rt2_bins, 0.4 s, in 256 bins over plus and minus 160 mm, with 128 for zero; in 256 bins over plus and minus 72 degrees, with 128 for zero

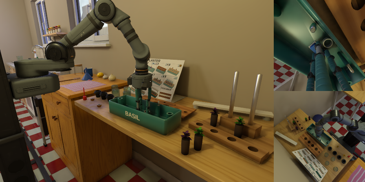R 432 -390 35, 0 0 -100, 100 5 0, 36. Base. Camera -114 -919 370, 67 69 -28, 71 -70 -2

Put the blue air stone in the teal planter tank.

0 128 128 128 128 128 128 155 128 128 128
